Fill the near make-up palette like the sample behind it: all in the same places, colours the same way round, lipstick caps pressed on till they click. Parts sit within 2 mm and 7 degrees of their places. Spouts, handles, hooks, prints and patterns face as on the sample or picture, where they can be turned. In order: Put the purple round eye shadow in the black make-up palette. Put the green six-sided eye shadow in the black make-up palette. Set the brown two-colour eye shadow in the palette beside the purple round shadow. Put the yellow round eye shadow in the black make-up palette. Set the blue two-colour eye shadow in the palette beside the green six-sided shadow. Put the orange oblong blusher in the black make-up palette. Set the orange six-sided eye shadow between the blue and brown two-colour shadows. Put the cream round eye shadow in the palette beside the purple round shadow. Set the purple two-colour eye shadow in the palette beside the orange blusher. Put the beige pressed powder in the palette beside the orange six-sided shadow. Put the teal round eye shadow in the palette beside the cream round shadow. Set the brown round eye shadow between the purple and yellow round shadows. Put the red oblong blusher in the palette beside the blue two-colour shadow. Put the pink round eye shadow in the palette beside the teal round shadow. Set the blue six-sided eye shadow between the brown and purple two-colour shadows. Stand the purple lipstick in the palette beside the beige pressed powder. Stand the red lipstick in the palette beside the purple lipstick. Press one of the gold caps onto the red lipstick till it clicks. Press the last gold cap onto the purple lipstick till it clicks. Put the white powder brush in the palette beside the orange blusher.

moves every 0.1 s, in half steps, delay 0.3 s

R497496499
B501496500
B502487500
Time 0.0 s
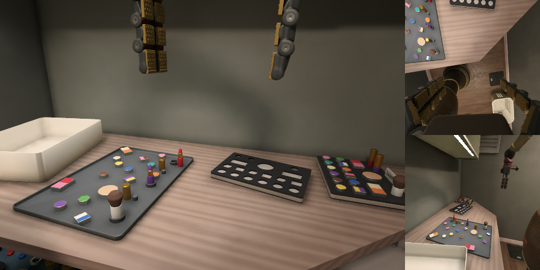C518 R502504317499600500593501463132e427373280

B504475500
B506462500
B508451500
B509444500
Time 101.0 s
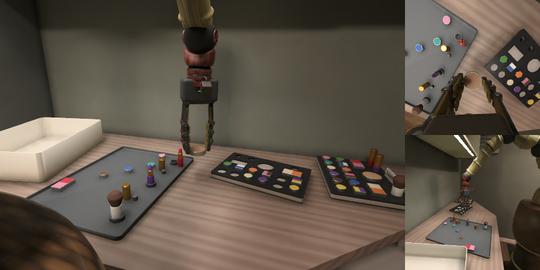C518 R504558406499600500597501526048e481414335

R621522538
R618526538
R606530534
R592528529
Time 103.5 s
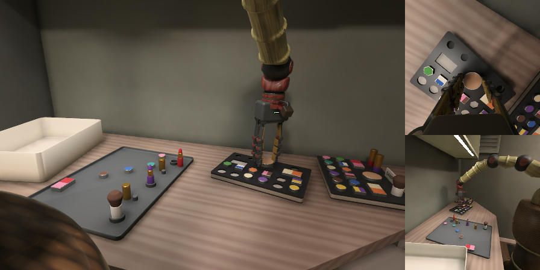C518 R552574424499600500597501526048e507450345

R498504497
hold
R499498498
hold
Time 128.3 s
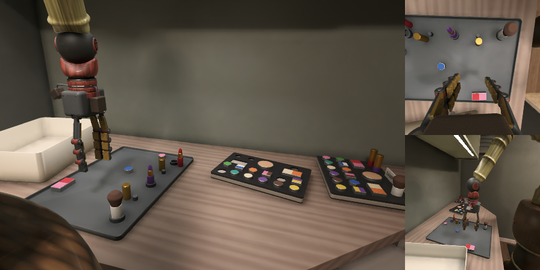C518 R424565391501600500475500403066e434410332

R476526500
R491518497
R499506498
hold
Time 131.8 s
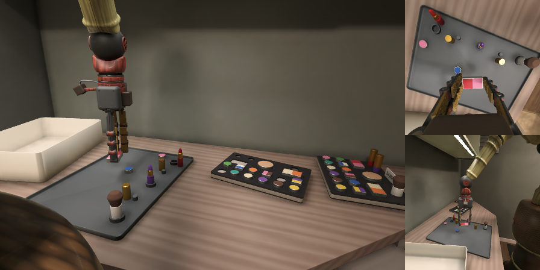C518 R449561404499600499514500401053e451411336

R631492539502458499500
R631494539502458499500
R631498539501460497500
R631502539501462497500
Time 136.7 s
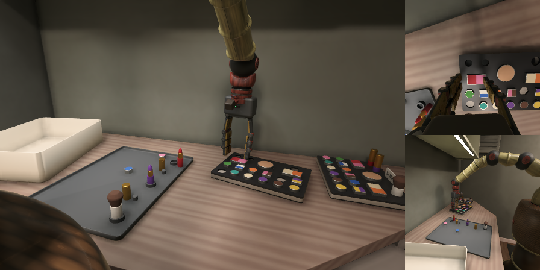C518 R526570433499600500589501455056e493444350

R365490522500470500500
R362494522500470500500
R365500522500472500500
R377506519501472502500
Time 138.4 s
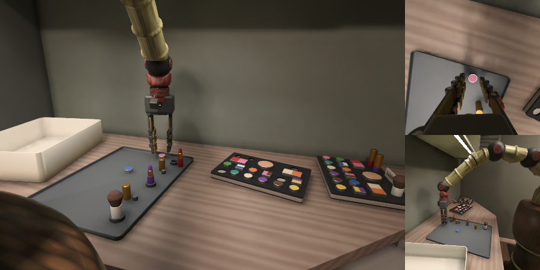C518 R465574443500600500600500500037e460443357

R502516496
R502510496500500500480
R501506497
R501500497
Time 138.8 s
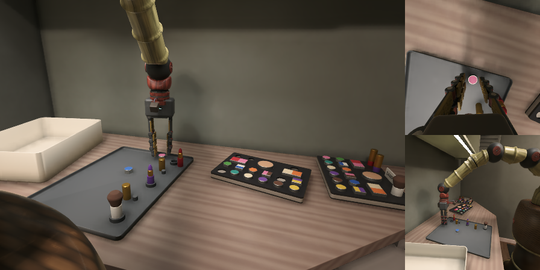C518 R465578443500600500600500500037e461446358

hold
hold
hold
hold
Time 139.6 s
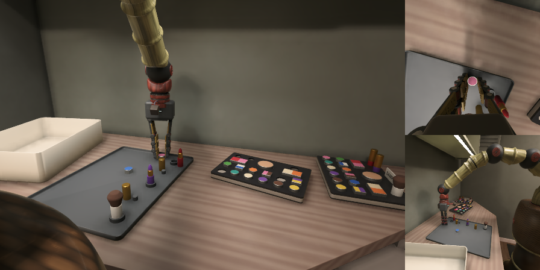C518 R465579443500600499600500500024e461447358

R501484497
R502468496
R505444494502496499500
R512430489500494500500
R531420478500492500500
R556424464498490501500
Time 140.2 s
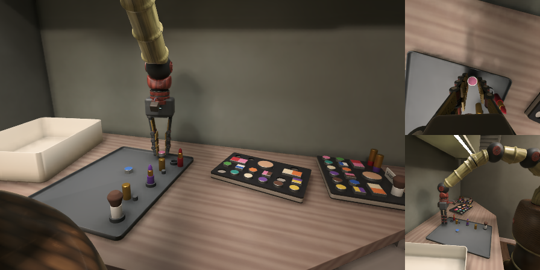C518 R466574443500600500600500501024e460443357

R580444450498488501500
R596464442498488501500
R604490436500488500500
R606504435500488500500
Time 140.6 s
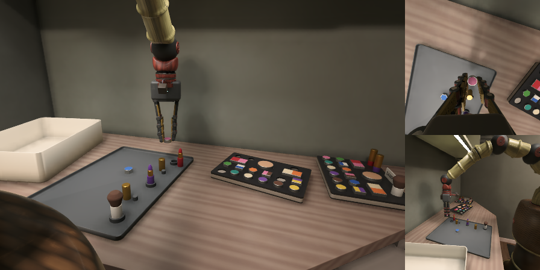C518 R476560437500600500600500508024e466430350

R603520434499488498500
R598528438499488498500
R587534443499488498500
R576536452500490500500
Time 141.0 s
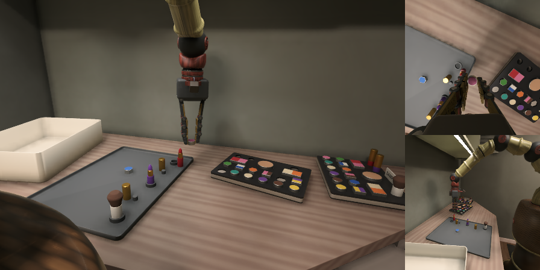C518 R498560425499600500599501517024e478424345

R556536461500490500500
R540532473501492497500
R521522485501496497500
R509514492
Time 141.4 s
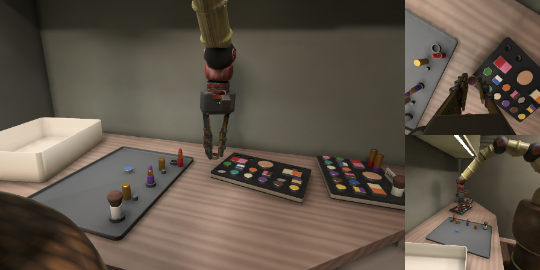C518 R513569415498600500597502524024e487427342

hold
R501500497
hold
hold
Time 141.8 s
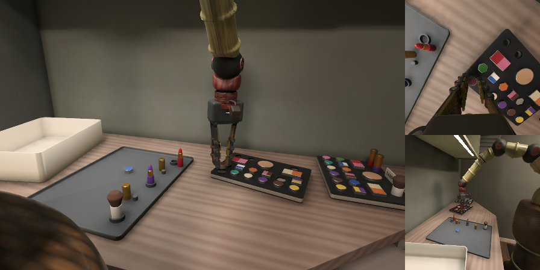C518 R516573413500600500597500526024e489429342

hold
R501500497
R501506497
R501508497
R501508497
R501506497
R499506496
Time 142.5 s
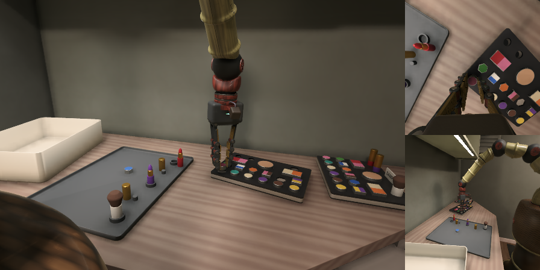C518 R516574413500600500597500526024e489431343

R501504497
R501502497
hold
hold
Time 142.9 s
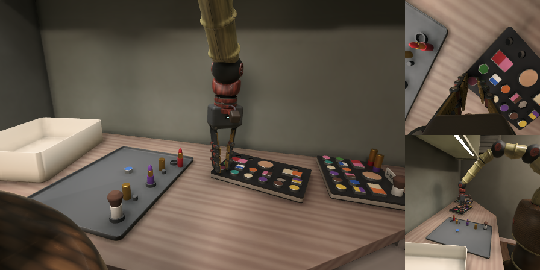C518 R516576413500600500597500526024e490432344

R501498497500500500510
R501498497500500500505
hold
hold
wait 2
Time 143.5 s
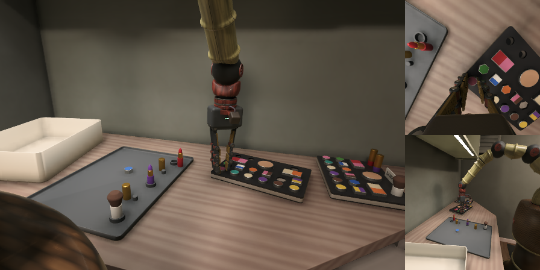C518 R516576413500600500597500526024e490432344

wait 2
R501482497
R493470497
R471460500500498500500
R443462498500498500507
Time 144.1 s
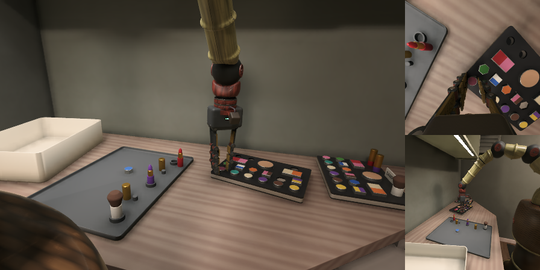C518 R516576413500600500597500526029e489432343

R415462500500496500500
R396466501500496500500
R383472503500496500500
R376476503500496500500
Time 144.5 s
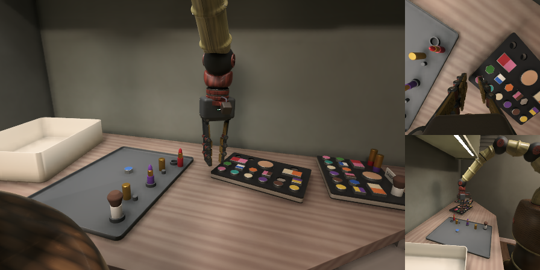C518 R506568413500600500596500528029e483424342

R373482502499494503500
R373488502499494503500
R375498501
R375506501501496502500
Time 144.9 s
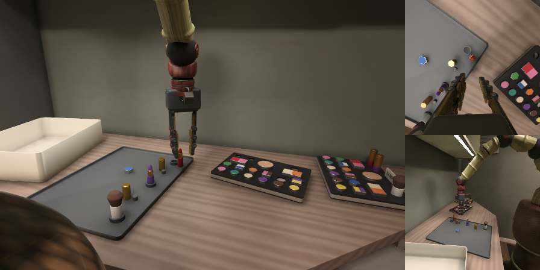C518 R480564414500600500595499531036e468419341

R386516501501494502500
R403524501
R434534499499496503500
R461536500
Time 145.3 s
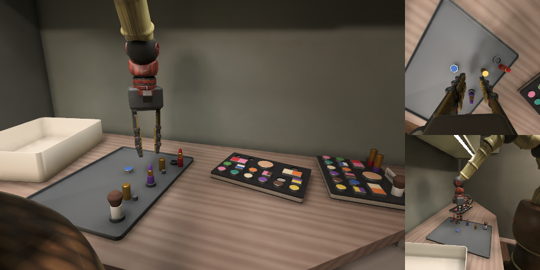C518 R455565415501600500594499534036e454419342

R482530498
R493520497
hold
hold
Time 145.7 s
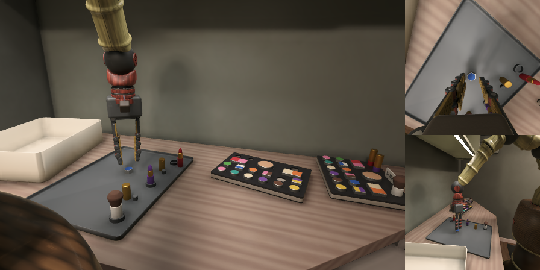C518 R444573415500600499593500536036e449424345

R502496496
hold
hold
hold
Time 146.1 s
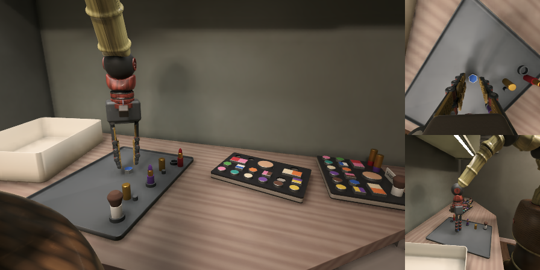C518 R444574415499600500593501536036e449425346

R502496499
hold
R503496498
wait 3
R501506497
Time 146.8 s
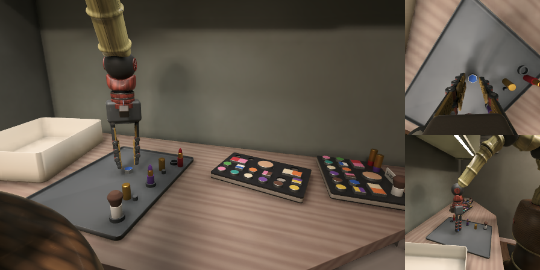C518 R444574415499600500593501536036e449425346

R501516497500498500500
R501520497
R501514497500500500481
R501506497
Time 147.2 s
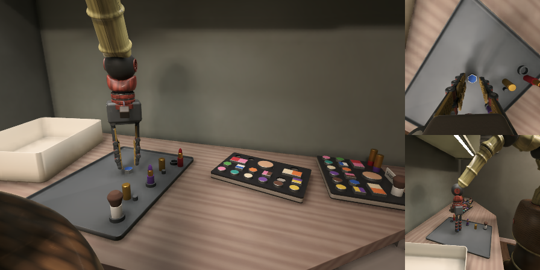C518 R445576415499600500593501536036e449426347

hold
R501498497
hold
hold
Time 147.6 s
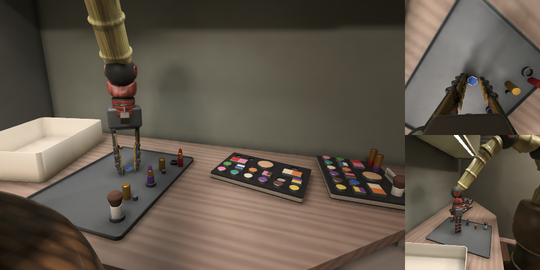C518 R444579415499600500593501536031e449428347

hold
R501498497500500500492
R502490496
R503478498
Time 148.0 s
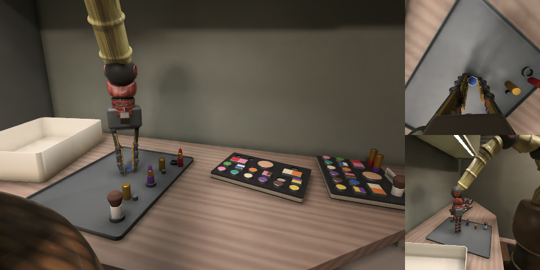C518 R444579415499600500593501536024e449428348

R515458497502498499500
R532442493500492500500
R558438489500488500500
R586444487500486500500
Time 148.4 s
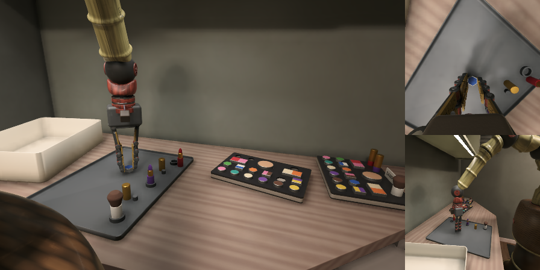C518 R445575415500600500593500537024e449425346

R610454483500484500500
R624464483500482500500
R628474482499480498500
R630482481499478498500
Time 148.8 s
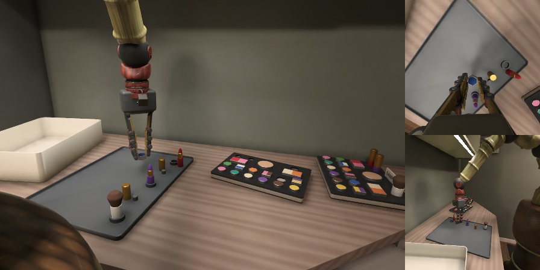C518 R461564413499600500589500546024e459417341

R630488481499478498500
R632492480499476498500
R633498481501476497500
R633500481501476497500
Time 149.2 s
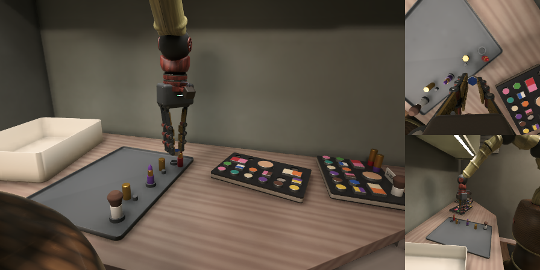C518 R488561410499600500581501559024e473416338

R633504481501478497500
R633506481502478499500
R632512480500478500500
R632516480499480498500
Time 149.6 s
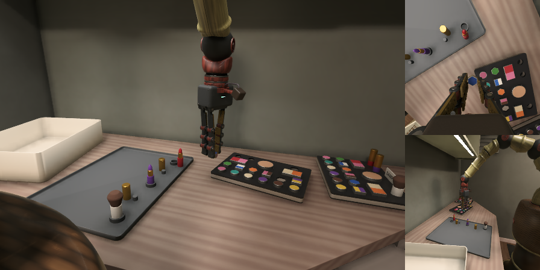C518 R516561407499600500570501572024e488419336

R624520483501482497500
R608522484501482497500
R587524486501484497500
R565524489501486497500
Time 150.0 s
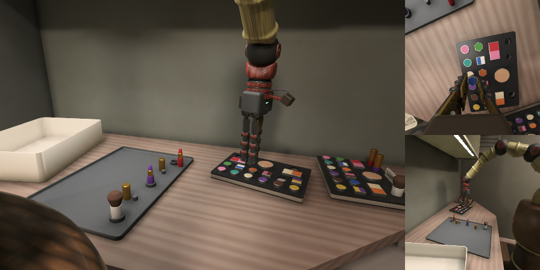C518 R543565404499600499559501581024e503427335

R542522493502490499500
R519518496
R504510499
Re505506514
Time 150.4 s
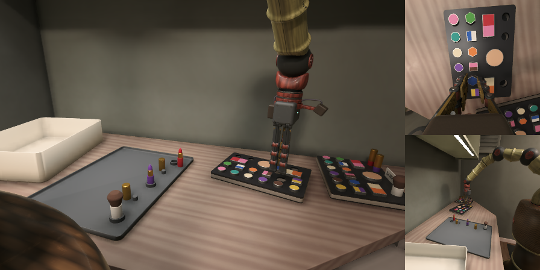C518 R558571402499600499550501587024e511435334

R497496499
hold
hold
hold
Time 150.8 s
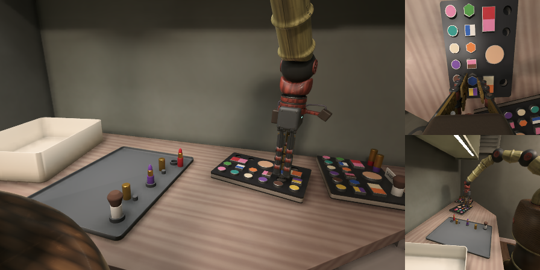C518 R559572402499600500550500587024e512436335

R496496498
R494496499
R493496500
R494496499
hold
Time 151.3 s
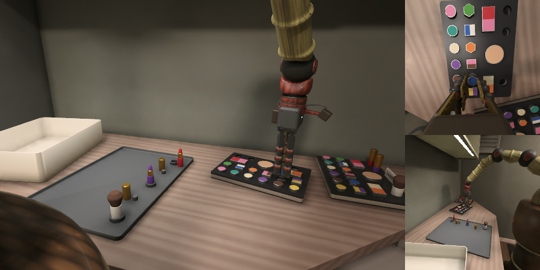C518 R559572402499600500550500587024e512436335

hold
R499498498
R499504498
R501508497
R501508497
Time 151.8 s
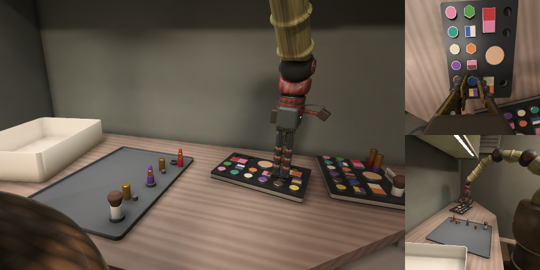C518 R558572402499600500550500587024e512436335

R499506498
R496506498
R496506498
R498504497
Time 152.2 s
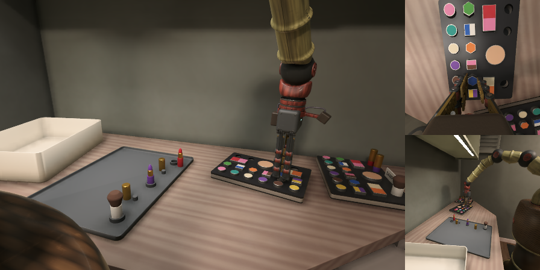C518 R559575402499600500550501587024e513438335

hold
hold
R497498499500500500510
R497498499500500500504
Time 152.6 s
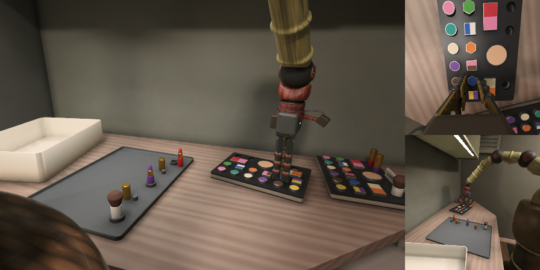C518 R559576402499600500550501587024e513439336

hold
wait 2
R499494498
hold
hold
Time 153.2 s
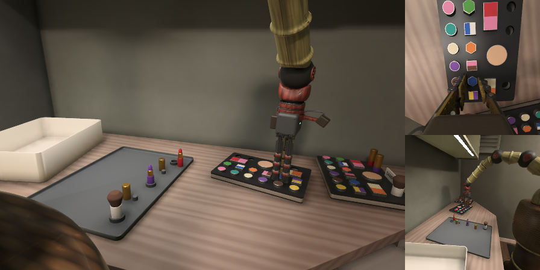C518 R559576402499600500550501587033e513439336

hold
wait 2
R496482498
R489468498
R464458498502510499500
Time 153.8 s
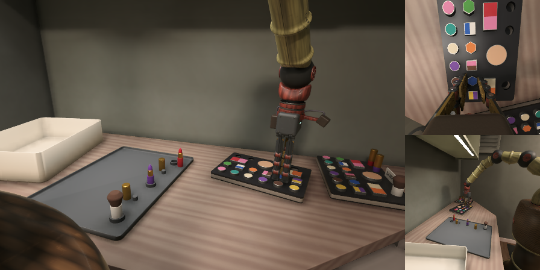C518 R559576402499600500550501587028e513439336

R435460494500520500503
R408460493500528500503
R391462493500532500503
R376466493500536500500
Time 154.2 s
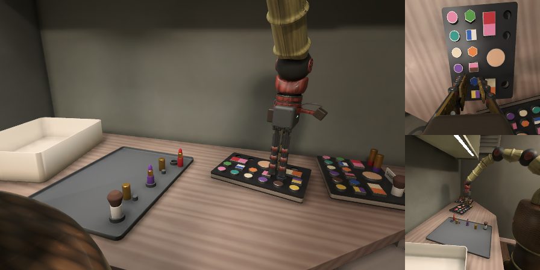C518 R552570402499600501556500583028e508431334

R368468491498540501500
R365472491498544501500
R365474491498544501500
R365478491499544503500
